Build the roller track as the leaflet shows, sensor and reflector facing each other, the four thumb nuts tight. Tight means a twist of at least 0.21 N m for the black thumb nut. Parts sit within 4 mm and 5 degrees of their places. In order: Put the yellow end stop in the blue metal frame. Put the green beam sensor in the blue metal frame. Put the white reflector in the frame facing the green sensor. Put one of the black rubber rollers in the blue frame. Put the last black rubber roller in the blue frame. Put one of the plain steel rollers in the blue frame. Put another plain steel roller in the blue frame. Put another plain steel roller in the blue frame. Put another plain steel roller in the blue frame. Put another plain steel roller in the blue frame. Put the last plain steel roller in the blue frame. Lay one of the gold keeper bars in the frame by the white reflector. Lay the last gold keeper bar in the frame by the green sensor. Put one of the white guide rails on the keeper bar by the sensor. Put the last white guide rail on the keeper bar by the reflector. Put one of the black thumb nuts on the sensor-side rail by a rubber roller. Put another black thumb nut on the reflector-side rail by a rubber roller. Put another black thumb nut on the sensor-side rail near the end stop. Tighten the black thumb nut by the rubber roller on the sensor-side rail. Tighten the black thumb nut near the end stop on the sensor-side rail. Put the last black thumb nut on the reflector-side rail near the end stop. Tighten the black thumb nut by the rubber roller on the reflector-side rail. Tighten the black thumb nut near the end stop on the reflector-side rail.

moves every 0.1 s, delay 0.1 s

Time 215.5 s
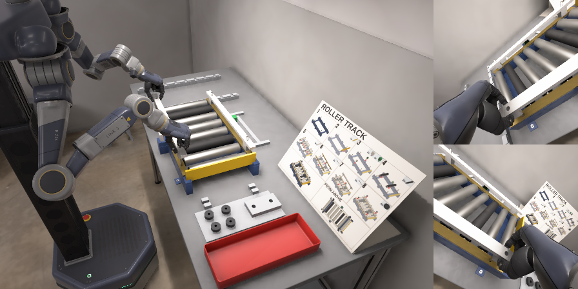C538 R466665453500600500593500537008t516531624i516563625m507545562r490543556l478542551e395639386 L430665544499600501407499463009t515470624i515437625m507455563r490457556l478458551e353645583

R498503501 L499502499
R499504501 L499504499
R499505500 L499505499
R498505501 L499505500
R498505501 L499505500
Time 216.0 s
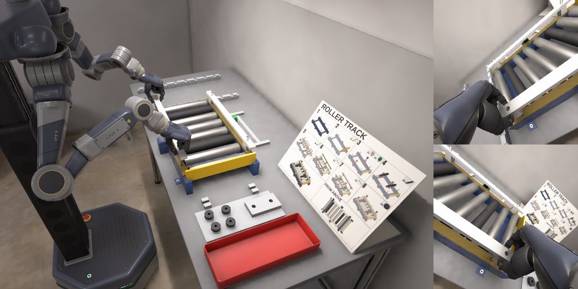C538 R466667453500600500593500537008t516531624i516563625m507545562r490543556l478542551e394639386 L430667544499600501407499463009t515470624i515437625m507455563r490457556l478458551e352645583

R499505501 L499505499
R499505500 L499505499
R499505500 L499505500
R499505501 L499505500
R499505501 L499505499
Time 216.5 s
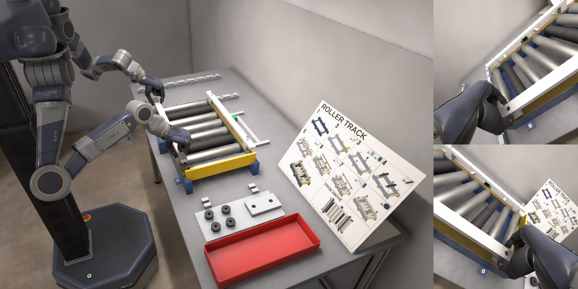C538 R466671453500600500593500537008t516531624i516563625m507545562r490543556l478542551e392640387 L430670544499600501407499463009t515470624i515437625m507455563r490457556l478458551e350646582

R498505500 L499505499
R498505501 L499505500
R499504501e502495495 L499505500
R499504501e504492493 L499505499
R499505500e503492493 L499505499
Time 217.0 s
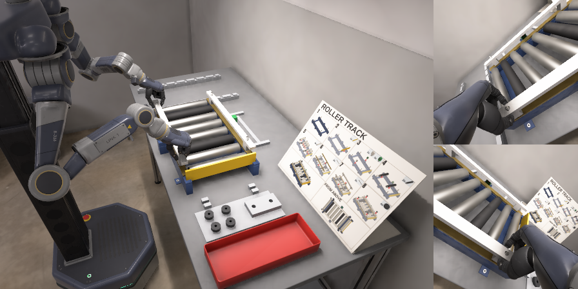C538 R466674454500600500593500537008t516531624i516563625m507545562r490543556l478542551e392638385 L430673544499600501407499463009t515470624i515437625m507455563r490457556l478458551e348646582

R499504500e502495495 L499504499
hold
hold
hold
Rt501510498i501489497e503497497 L499499500t502489497i502511497
Rt500501500i500499500e505494495 Lt500499500i500501500
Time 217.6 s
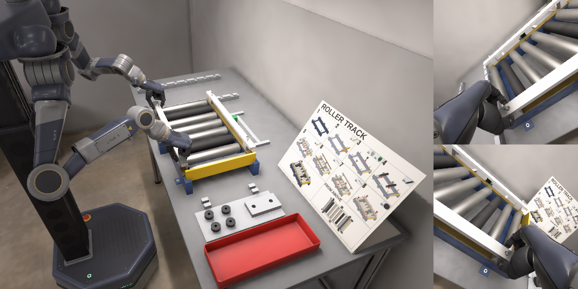C538 R466675453500600500593500537008t516531624i516562625m507545562r490543556l478542551e392637384 L430674544499600501407499463009t515470624i515437625m507455563r490457556l478458551e348646582

Rt500499500i500501500 Lt500502500i500499500
Rt500498500i500502500 L499499500t500503500i500498500
Rt500497500i500503500 L499499500t500503500i500497500
R499498500t500494500i500507500m500499503r500499502l500499501 Lt501506500i500493500m500500502r500501502l500501501
Rt500494500m500499506r500500504l501497503 Lt500504500m500499504r500502506l500500503
